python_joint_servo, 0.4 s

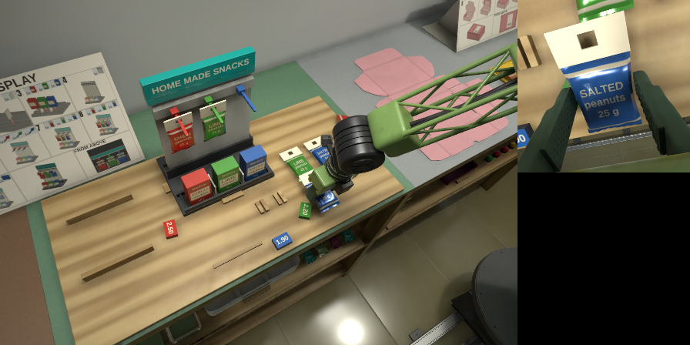R joints -7 46 89 -14 40 66, 970 69 64, 12 -14 -98, -75 -66 1, 59. Torso joints 554. Base. Camera 1066 561 806, 8 -57 -82, -98 -21 5
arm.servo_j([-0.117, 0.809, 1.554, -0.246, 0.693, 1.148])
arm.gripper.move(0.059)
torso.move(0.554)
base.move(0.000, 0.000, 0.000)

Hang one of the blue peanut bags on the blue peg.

arm.servo_j([-0.170, 0.811, 1.536, -0.738, 0.656, 1.585])
arm.gripper.move(0.053)
